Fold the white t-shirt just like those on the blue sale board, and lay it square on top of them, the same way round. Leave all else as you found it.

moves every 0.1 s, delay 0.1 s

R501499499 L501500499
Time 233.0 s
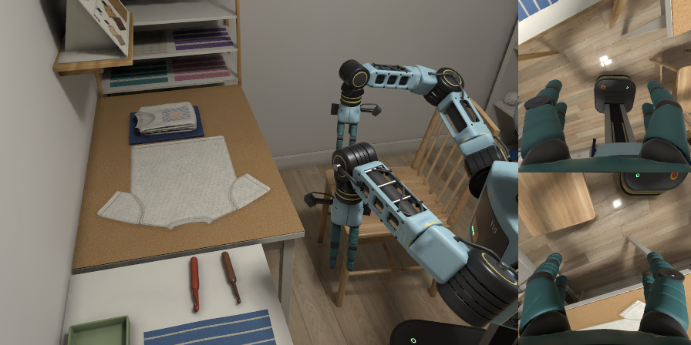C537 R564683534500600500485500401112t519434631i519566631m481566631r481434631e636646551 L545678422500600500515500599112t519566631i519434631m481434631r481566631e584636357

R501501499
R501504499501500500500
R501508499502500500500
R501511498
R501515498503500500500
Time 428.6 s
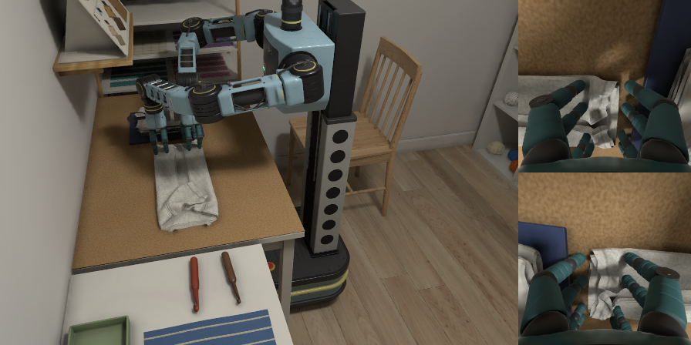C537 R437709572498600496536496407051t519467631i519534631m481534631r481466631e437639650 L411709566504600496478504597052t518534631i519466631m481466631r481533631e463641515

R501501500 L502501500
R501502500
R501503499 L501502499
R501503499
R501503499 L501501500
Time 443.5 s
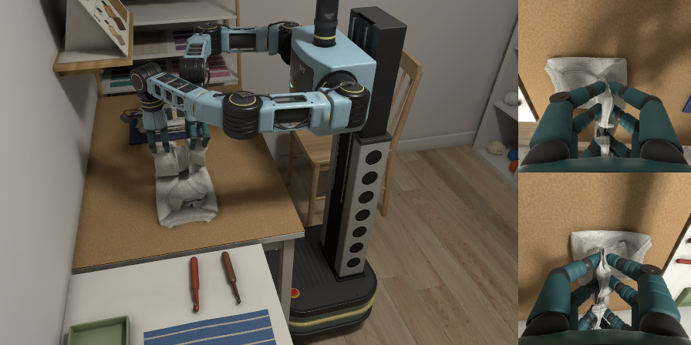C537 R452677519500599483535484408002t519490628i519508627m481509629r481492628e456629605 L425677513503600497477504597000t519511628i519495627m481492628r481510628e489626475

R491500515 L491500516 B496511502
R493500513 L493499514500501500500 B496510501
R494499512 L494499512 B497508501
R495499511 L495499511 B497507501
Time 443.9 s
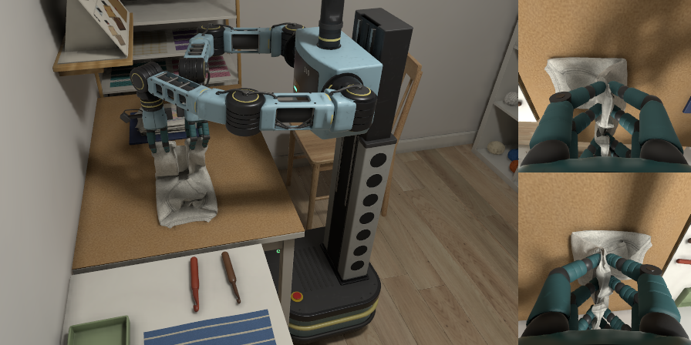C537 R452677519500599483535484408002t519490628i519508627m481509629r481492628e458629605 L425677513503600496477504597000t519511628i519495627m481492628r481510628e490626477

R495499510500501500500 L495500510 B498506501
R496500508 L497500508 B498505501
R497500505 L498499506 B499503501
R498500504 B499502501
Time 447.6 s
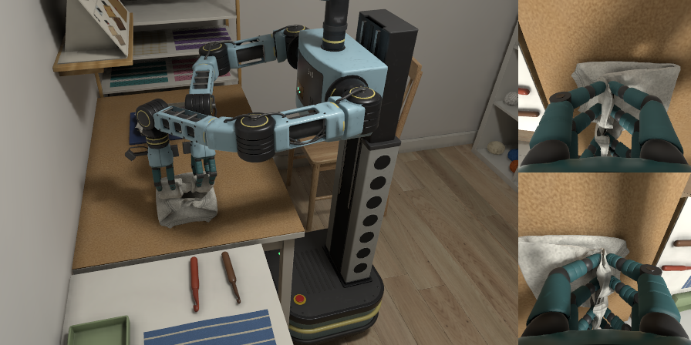C537 R458693496502597474534475409002t519491628i519508628m481509629r481492628e461638586 L431693489504599489478512597000t519511628i519494627m481492628r481510628e497633460

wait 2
R501501500 L501501499
R501503499501500500500 L501503498
R502507497502501500500 L501506497
R502510496503501500500 L501509496
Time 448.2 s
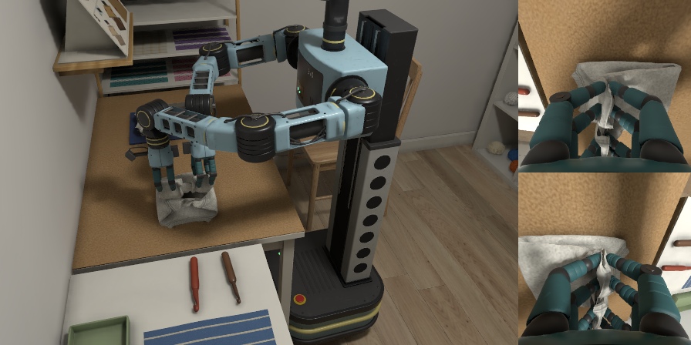C537 R458694495502597474534475409002t519491628i519508628m481509629r481492628e462638586 L432694489504599489478512597000t519511628i519494627m481492628r481510628e497633460

R501512496504501500500 L501512495
R501513496505501500500 L501513495
R501513497 L501514496
R501514497 L501514497
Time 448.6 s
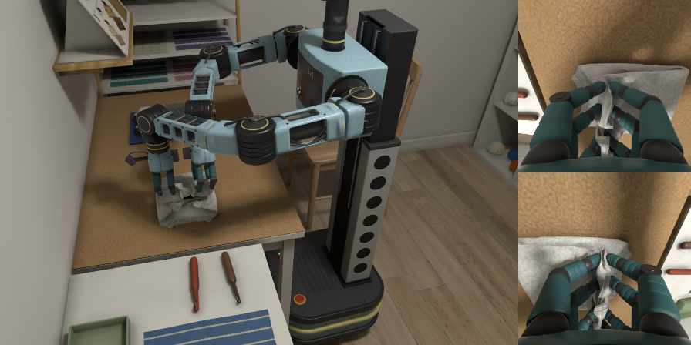C537 R458697494502598478533479408002t518491628i519508628m481509629r481492628e462639582 L432697487504599489478512597000t519511628i519494627m481492628r481510628e497634459

R501514498 L501514497
R501514499 L501514498
R501511500 L501512499
R500508500500500500500 L501508499
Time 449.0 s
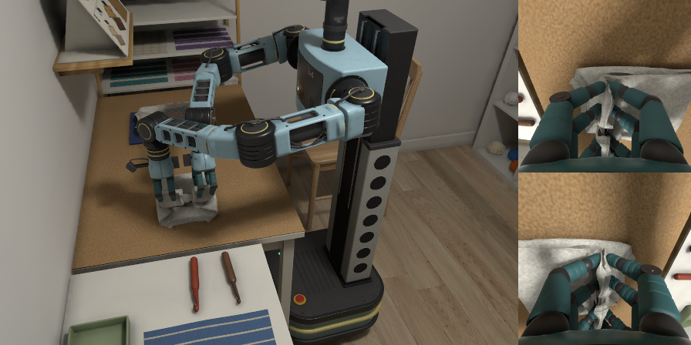C537 R458702493502598480533481407002t518491628i519508628m481509629r481492628e463641580 L432702486504599489478512597000t519511628i519494627m481492628r481510628e498636459

L501504500
hold
hold
R501500501
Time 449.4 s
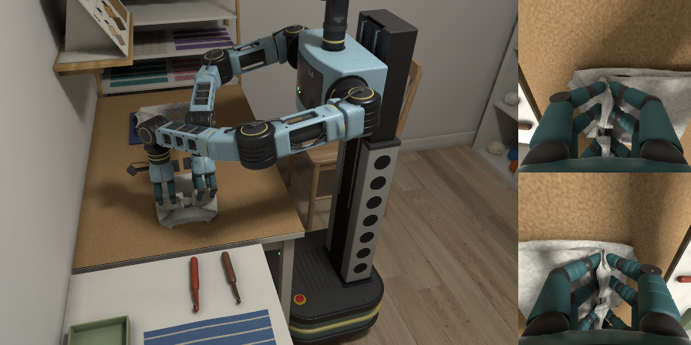C537 R458704493502598481533481407002t518491628i519508628m481509629r481492628e464642580 L432704486504599489478512597000t519511628i519494627m481492628r481510628e498637459

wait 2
R502498500t500517492i500475485m500473483r500526484 L501498500t500483492i500523485m500527483r500472483
R503496500501501500500t500507498i500488495m500486493r500513494 L502497499499499500500t500492497i500510495m500514493r500486493
R503496498t500495502i500504502m500503501r500496502 L502497497t500503502i500494503m500496501r500502501
R503497496t500488503i500512503m500511502r500487503 L502498496t500510503i500485504m500487503r500511503
R502498495t500487503i500514503m500513502r500486503 L502499495t500512503i500483504m500486503r500513503
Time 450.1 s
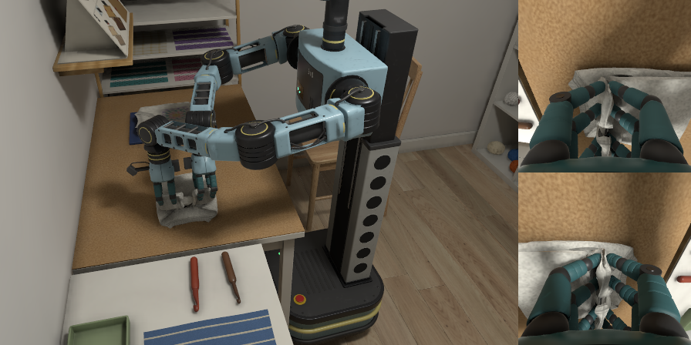C537 R459703493502598481532481407003t518490629i519509628m481510629r481491629e464642579 L432703486504599488477512597002t519511628i519493628m481491629r481511629e498637459

R502499495t500491501r500488501 L502499495i500486502m500487502r500512502
R503499495t500495500i500507501m500507501 L503499495t500505500m500493500
R503499496t500496500i500506500m500506500r500495500 L503499495t500504500i500494500m500495500r500505500
R503499496i500504500m500504500 L503499495i500497500
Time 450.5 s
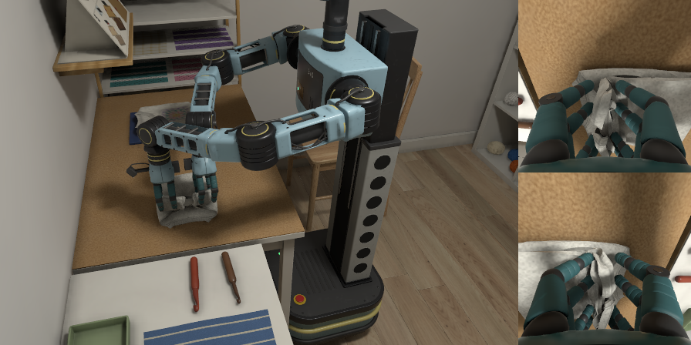C537 R459703491502598482532482407029t518477631i519522631m481522631r481477631e464642577 L432703484505599488477513596030t518523631i519477631m481477631r481523632e498637458

R502499496t500495500i500505500m500505500r500495500 L502499495t500505500i500496500m500496500r500504500
R502499496 L502499495i500497500
R502499496t500495500i500505500m500505500r500495500 L502499495t500505500i500495500m500495500r500505500
R502499496r500496500 L502499496
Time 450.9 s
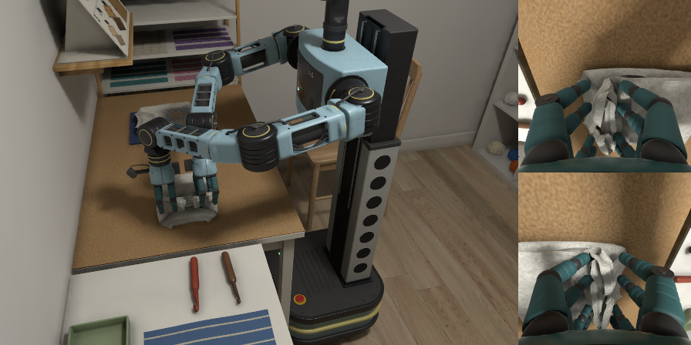C537 R460703489502598482532482407039t518472631i519527631m481527631r481473631e465642576 L432703482505599488477513596039t518528631i519473631m481473631r481527632e499637457

R502499496 L502499496
R502499497
hold
hold
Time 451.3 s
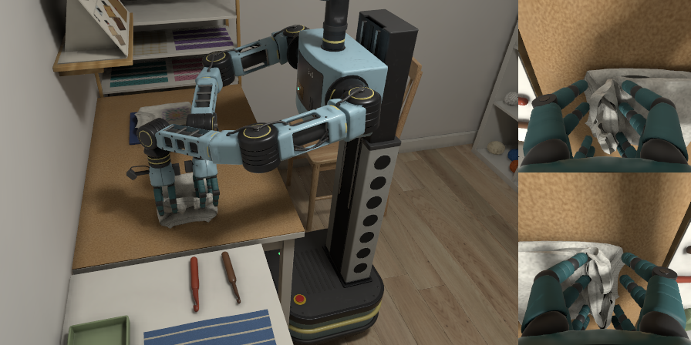C537 R460703488502598482532482407045t518469631i519531631m481531631r481469631e465642574 L433703481505599488477513596045t518531631i519470631m481470631r481530631e499637456

hold
hold
R501499500499499500500 L502500499500501501500
R502499499t500499500i500501500m500501500r500499500 L502501498t500501500i500499500m500499500r500501500
R502500497 L502501496
